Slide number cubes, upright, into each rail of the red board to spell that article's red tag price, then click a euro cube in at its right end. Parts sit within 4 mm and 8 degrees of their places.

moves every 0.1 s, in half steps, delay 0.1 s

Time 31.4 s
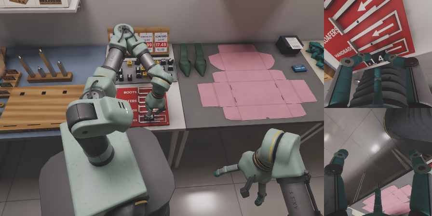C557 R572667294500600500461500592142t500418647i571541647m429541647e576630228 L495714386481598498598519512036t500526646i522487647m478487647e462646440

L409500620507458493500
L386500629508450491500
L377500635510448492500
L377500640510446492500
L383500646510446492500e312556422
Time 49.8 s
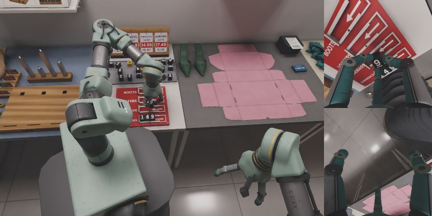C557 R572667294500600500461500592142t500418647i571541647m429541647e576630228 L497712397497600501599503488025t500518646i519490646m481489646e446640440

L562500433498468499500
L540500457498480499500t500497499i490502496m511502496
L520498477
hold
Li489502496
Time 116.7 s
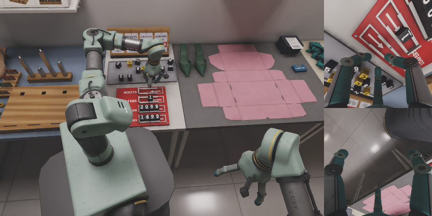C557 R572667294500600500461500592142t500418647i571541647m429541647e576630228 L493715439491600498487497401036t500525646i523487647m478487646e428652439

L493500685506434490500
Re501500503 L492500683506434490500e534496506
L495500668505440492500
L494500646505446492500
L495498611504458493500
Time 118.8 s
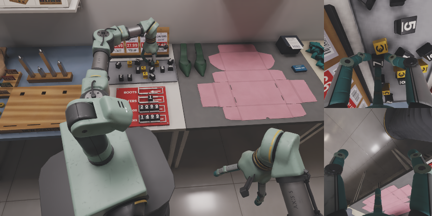C557 R572667294500600500461500592142t500418647i571541647m429541647e576630227 L491723487500600500543500410036t500525646i523487647m478487646e438654441

Lt500496500i496502500m503502500
Li495503500m504502500
Lt500496500m504502500
Lt500496500i495503500m504502500
Lt500499499i497502498m502501499
Lt500496498i493504496m506503497
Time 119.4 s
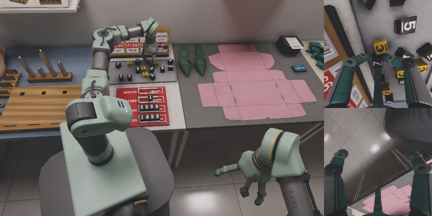C557 R572667294500600500461500592142t500418647i571541647m429541647e576630227 L491722487500600500543500410029t500522647i519489648m481489647e438654441

L499492497t500494497i490506495m508505496
L499470497i491505496
L499446494
L502436478500498500500t500495498i494504497m506502497
L508440455500496500500t500496499i495504498m505502498
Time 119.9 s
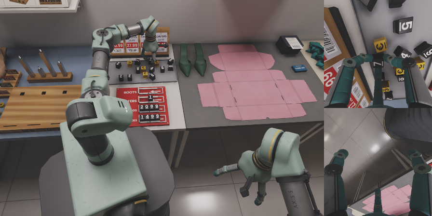C557 R572667294500600500461500592142t500418647i571541647m429541647e576630227 L491718487500600500543500410027t500522646i518489646m481490646e438653441

L517456418500494500500
L523470386500492500500
L529484355499492497500
L533492331499490497500
L534498317499488497500
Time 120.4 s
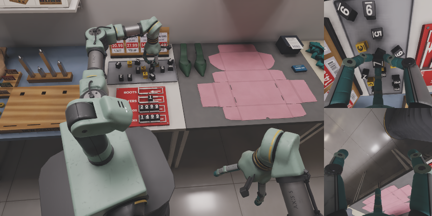C557 R572667294500600500461500592142t500418647i571541647m429541647e576630227 L495712470501600501547501412028t500522646i519489647m482490646e431651440

L536498314498488499500t500494498i493505497m506503498
L537500312498488499500i492505496
L538500315497488498500t500493497m507503497e540500509
L534500329497490498500m507504497e550500511
L528500349497490498500e557500508
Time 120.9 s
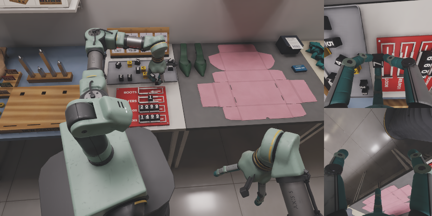C557 R572667294500600500461500592142t500418647i571541647m429541647e576630228 L502712438501600501553500415027t500522646i519489646m482490646e431652440

L521500383t500494498i492506497e553502506
L514498416498494499500t500495498i493505497m506503498e544502505
L508498450t500496499i495504498m505502499e529500502
Lm505502498
hold
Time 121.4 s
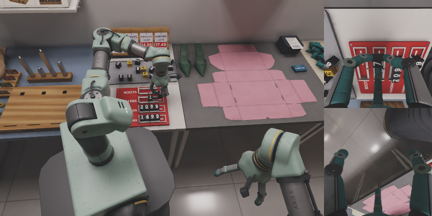C557 R572667294500600500461500592142t500418647i571541647m429541647e576630228 L507712416502600500557499418027t500522646i519489647m482490647e439652441

hold
hold
L503512499499502502500
L506526499498504503500
L506536499
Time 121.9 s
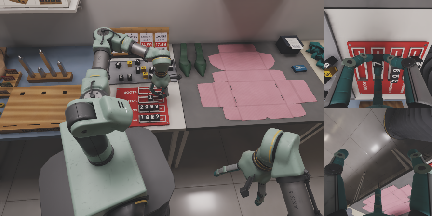C557 R572667294500600500461500592142t500418647i571541647m429541647e576630228 L507713415502600500557498418027t500522647i519489647m482490646e440652441

L501536498
L498526499
L497516498
L497510498
L497510498
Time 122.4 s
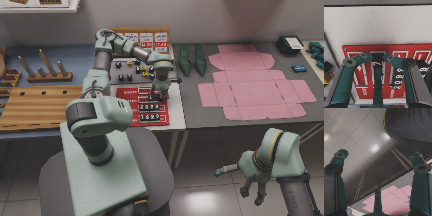C557 R572667294500600500461500592142t500418647i571541647m429541647e576630228 L508719415501600499556499417027t500522647i519489647m482490646e441654441

hold
L498504499
Lt500495498i495504498m504503499
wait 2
Lt500498499i497502499m502501499
Lt500501500i499500500m500500499
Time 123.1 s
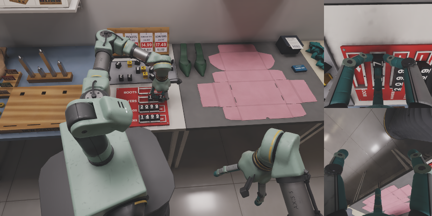C557 R572667294500600500461500592142t500418647i571541647m429541647e576630228 L507721415501600499556499417029t500523647i519489647m481489646e441654441

Lt500502500i501499500m499499500
Lt500503500i503499500m498498500
Lt500503500i503499500m497498500
L499498497
Lt500501500
Li501499500
L499488497
L499472497
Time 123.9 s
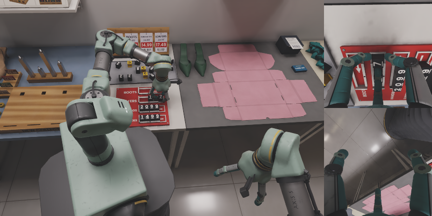C557 R572667294500600500461500592142t500418647i571541647m429541647e576630228 L507721415501600499556499417036t500526647i522488647m478487646e441654441

L499462497500508500500
L498468499501520503500
L498480499500540504500
L498490499499564509500
L499494497498586511500
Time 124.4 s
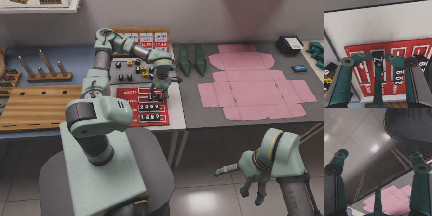C557 R572667294500600500461500592142t500418647i571541647m429541647e576630228 L507716415499600499546499411036t500526647i523487647m478487646e442653441

L499494497497606512500
L499494497494612513500
L499492497491606513500
L499494497492588512500
L499494497493566507500
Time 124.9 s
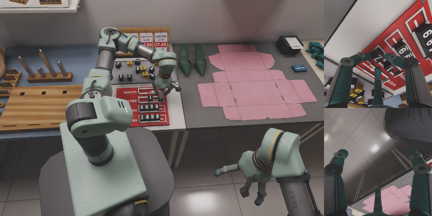C557 R572667294500600500461500592142t500418647i571541647m429541647e576630228 L507716415490600499482497402036t500526647i523487647m478487646e447651441

L499508497496544507500
L499528497
L492540497
L476534497
L457518496
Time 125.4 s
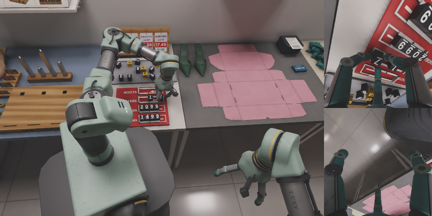C557 R572667294500600500461500592142t500418647i571541647m429541647e576630228 L507720415486599499458493409036t500526647i523487647m478487646e450651441

L435504494
L426500493
L426498493
L442498494
L466498494499500502500
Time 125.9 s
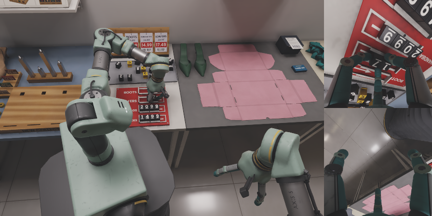C557 R572667294500600500461500592142t500418647i571541647m429541647e576630227 L495721414487599499458494409036t500526647i523487647m478487646e440652441

L483498496
hold
hold
hold
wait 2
L502486497
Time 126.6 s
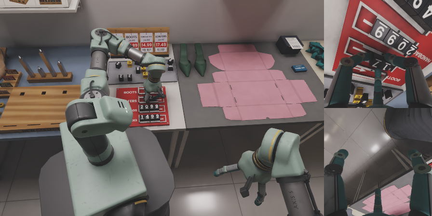C557 R572667294500600500461500592142t500418647i571541647m429541647e576630228 L492721414486599499458493410036t500526647i523487647m478487646e436652441

L506476499
L508460498
L506452502501498498500
L504460517503486499500
L500474538504470498500
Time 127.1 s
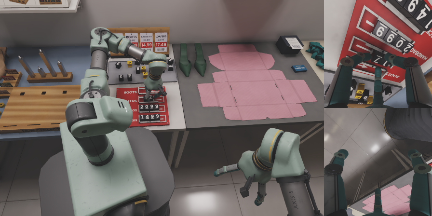C557 R572667294500600500461500592142t500418647i571541647m429541647e576630228 L493717414486599499458493409036t500526647i523487647m478487646e436651441

L499488575508442495500
L497496608512418493500
L498500639513394491500
L497502660514378490500
L497502671512370489500
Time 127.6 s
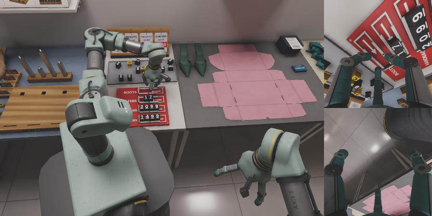C557 R572667294500600500461500592142t500418647i571541647m429541647e576630228 L494715431490599499502499400036t500526647i523487647m478487646e430651440

L496502673512368489500
L496502662509376489500
L496500643506390490500
L496500609505416492500
Re501502503 L498498577504440493500e521494504
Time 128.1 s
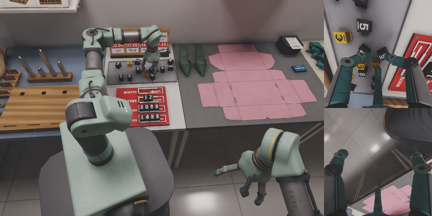C557 R572667294500600500461500592142t500418647i571541647m429541647e576630227 L493716463498600499575501433036t500526647i523487647m478487646e428652439

L499498542502466497500
hold
hold
hold
hold
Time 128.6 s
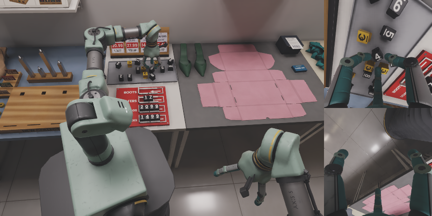C557 R572667294500600500461500592142t500418647i571541647m429541647e576630227 L493716471500600499587500450036t500526647i523487647m478487646e430651440

L497514501
L496530500502500501500
L496538500
L497534498
L498522499
hold
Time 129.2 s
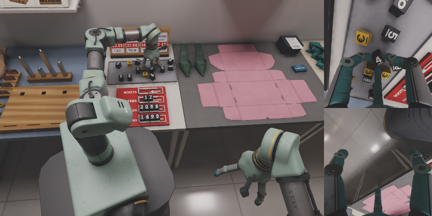C557 R572667294500600500461500592142t500418647i571541647m429541647e576630228 L493721471499600500587501450036t500526647i523487647m478487646e430652440

hold
hold
hold
Lt500496500i495503499m503502500
Lt500495500m504502500
Lt500495500i495503500
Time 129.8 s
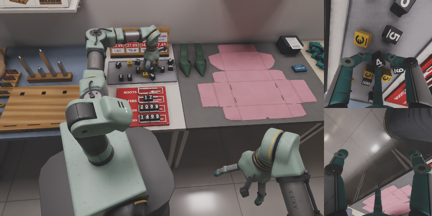C557 R572667294500600500461500592142t500418647i571541647m429541647e576630228 L493723471499600500587501450033t500524647i521488647m479488646e430652440

Lt500495500i496502500m504502500
Lt500498499i497501499m502501499
Lt500495498i493504497m507504497
L498492496t500494497i491505495m509505496
L499470497
L500446493
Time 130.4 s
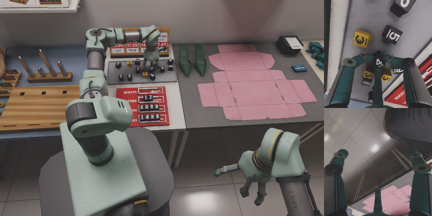C557 R572667294500600500461500592142t500418647i571541647m429541647e576630227 L493723471499600500587501450027t500521647i519489647m481489646e430652440

L504434479501494498500
L509440456500488500500i493504497
L516456423500476500500
L526470389499466502500
L534484358501456503500
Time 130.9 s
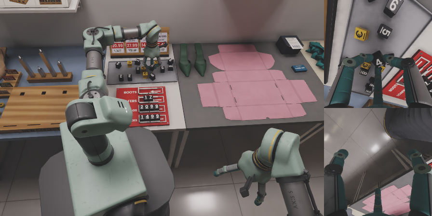C557 R572667294500600500461500592142t500418647i571541647m429541647e576630227 L494713466500600500589500454027t500521646i518490646m481489646e428651439

L540492338501450503500
L543498326501446503500
L541500325499446502500
L538500337499448502500
L532500354499454502500i492502497
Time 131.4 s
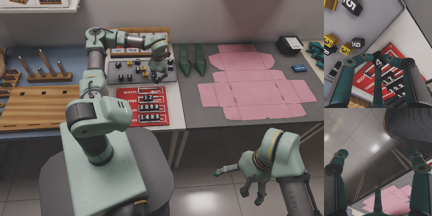C557 R572667294500600500461500592142t500418647i571541647m429541647e576630228 L502712437498600501599502484027t500521646i519490646m481489646e432651440

L525500388499464502500e564500508
L519500419499474502500e552500505
L510498454e534498503
Le519500500
L499498490
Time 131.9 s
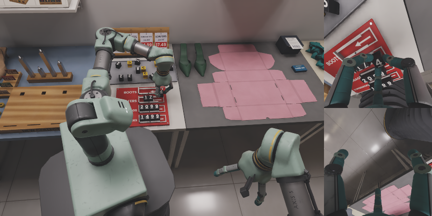C557 R572667294500600500461500592142t500418647i571541647m429541647e576630228 L507712416497600500600503507027t500520646i518490646m481489646e443651441

hold
hold
hold
L498512499499500497500
L496526500499502494500
L496538500
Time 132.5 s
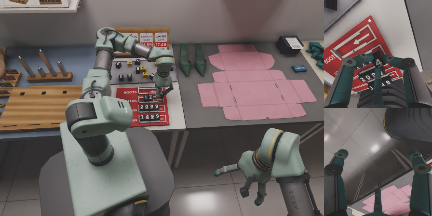C557 R572667294500600500461500592142t500418647i571541647m429541647e576630228 L507712415497600500600503508027t500520646i518490646m481489646e443651441

L496536500498502496500
L497526498
L497516498
L497510498
L498510499
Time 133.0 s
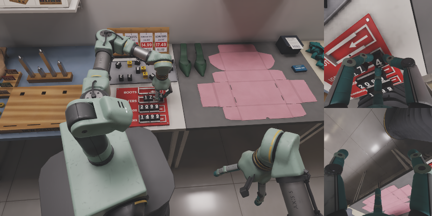C557 R572667294500600500461500592142t500418647i571541647m429541647e576630228 L507719415499600498600501507027t500520646i518490646m481489646e442654441

L498508499
Li491501497m509504496
hold
hold
hold
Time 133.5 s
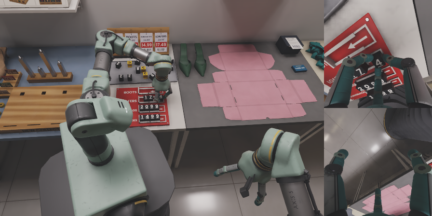C557 R572667294500600500461500592142t500418647i571541647m429541647e576630228 L507721416499600498600501507027t500520646i518489646m481489646e441654441

hold
hold
L498500499
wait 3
Lt500498499i496501498m505502498
Lt500501500i499500500m501500500
Lt500502500i501499500m499499500
Lt500503500i502498500m498499500
Li503498500m498499500
Lt500502500
Lt500502500
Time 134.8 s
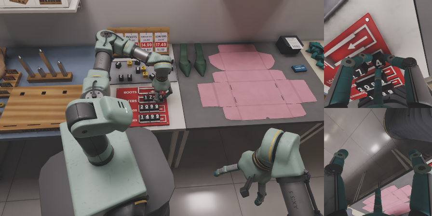C557 R572667294500600500461500592142t500418647i571541647m429541647e576630228 L507721416499600498600501507032t500523646i520488646m478488646e441655441

hold
L499496497500500507500i501500500
L504498498501498520500t500501500
L499498494502498527500
L487498494
L464498493501498513500
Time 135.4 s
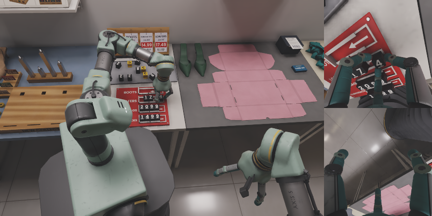C557 R572667294500600500461500592142t500418647i571541647m429541647e576630228 L507721416492600499599508508035t500525646i522487646m478487647e446654441

L442498494
L431498493
L431498493
L447498494
L467498496
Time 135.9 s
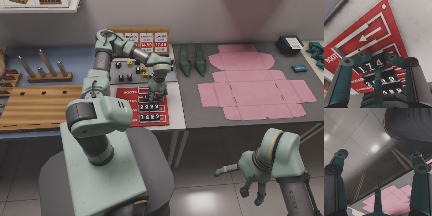C557 R572667294500600500461500592142t500418647i571541647m429541647e576630228 L499721415487599499599513508036t500526646i522487646m478487647e440654441

hold
L495498497
hold
hold
L501488498
L506476499
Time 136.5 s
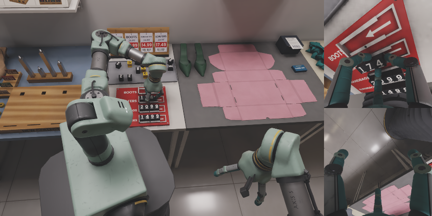C557 R572667294500600500461500592142t500418647i571541647m429541647e576630228 L493722414487599499599513508036t500526646i522487646m478487647e436654441

L508460498
L506452502
L504460517500506500500
L501474539499512497500
L499490575497520493500
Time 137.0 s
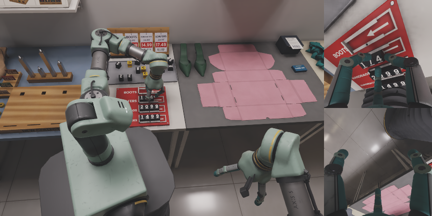C557 R572667294500600500461500592142t500418647i571541647m429541647e576630228 L494716415487599499599514508036t500526646i522487646m478487647e437652441

L497498608498528489500
L498502639497536486500
L498502658498542484500
L498502655501542484500
L497502641501540487500
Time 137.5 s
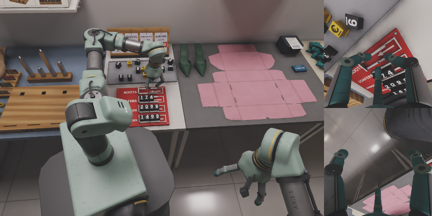C557 R572667294500600500461500592142t500418647i571541647m429541647e576630228 L495715435493600498599507490036t500526646i522487646m478487647e429652439

L496500609502530489500
L498498577503522492500
L498498544
hold
hold
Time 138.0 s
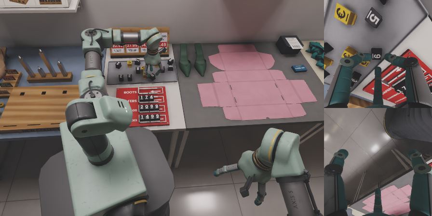C557 R572667294500600500461500592142t500418647i571541647m429541647e576630228 L495716456499600499596501471036t500526646i522487646m478487647e426652439

hold
hold
L499514494
L499528494
L499538494
L499534497
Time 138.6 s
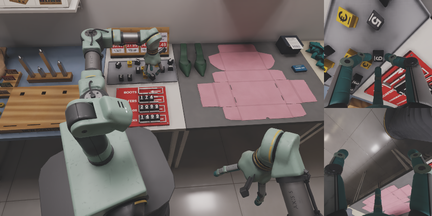C557 R572667294500600500461500592142t500418647i571541647m429541647e576630228 L494718457500600500595500470036t500526646i522487646m478487647e426652439

L499522497
hold
hold
hold
hold
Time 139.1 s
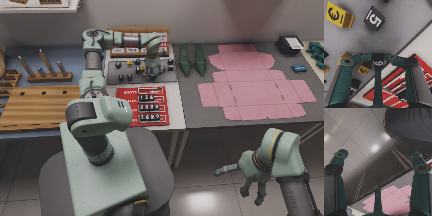C557 R572667294500600500461500592142t500418647i571541647m429541647e576630228 L495723457500600500595500470036t500526646i522487646m478487647e427653439

hold
hold
L499494497
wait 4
Lt500496500i496502500m504502500
hold
Lt500496500m504502500
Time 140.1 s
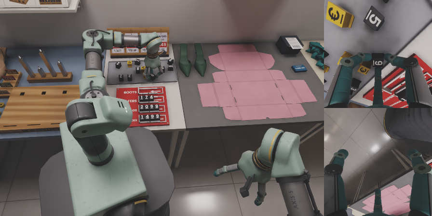C557 R572667294500600500461500592142t500418647i571541647m429541647e576630228 L495722457500600500595500470033t500524646i521488646m479488647e427653439

Li499501500m504502500
Lt500501500i501500500m504502500
Lt500499499i498502499m502501499
Lt500495498i493504497m506503497
Lm504502497
L498484499
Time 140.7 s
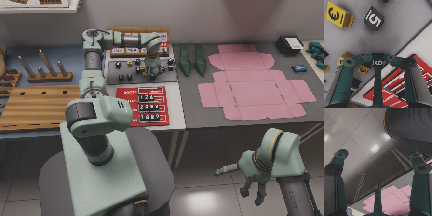C557 R572667294500600500461500592142t500418647i571541647m429541647e576630228 L495722457500600500595500470027t500522646i519489646m484490646e427653439

L499458497i495504498m503502499
L500438493500494500500
L503434485500480500500i495505498
L506448473502458501500
L511464457502432501500
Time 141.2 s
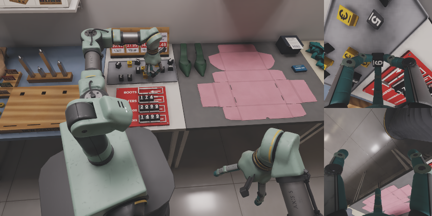C557 R572667294500600500461500592142t500418647i571541647m429541647e576630228 L495716456500600500596500472026t500522646i519488646m483491646e426652439

L517478444502408501500
Re501502503 L519488434500390500500e518494505
L521494426500378500500t500495498i495506497m504502498
L521496423499370502500i494506497m505503498
L522498421501368503500t500494498i493507496m505503497
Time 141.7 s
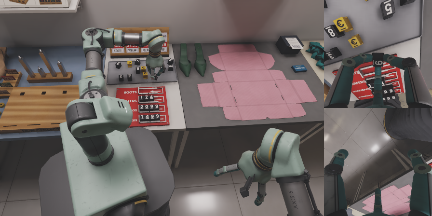C557 R572667294500600500461500592142t500418647i571541647m429541647e576630228 L498711445499600500593500537026t500522646i519489646m484491646e428651439

L522500421501366503500
L520500420502366501500
L520500420502366501500i493506497
L520498420502366501500
L522498421502366501500
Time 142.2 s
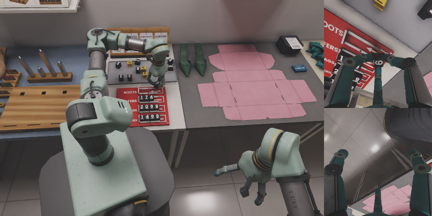C557 R572667294500600500461500592142t500418647i571541647m429541647e576630228 L503712431498600500531501595026t500522646i519489646m484491645e433652440

L521498426502374501500
L518500431502384501500e547504504
L515498443502404501500e542506501
L511498457502428501500m503503499e535506501
L507498471502454501500e525504502
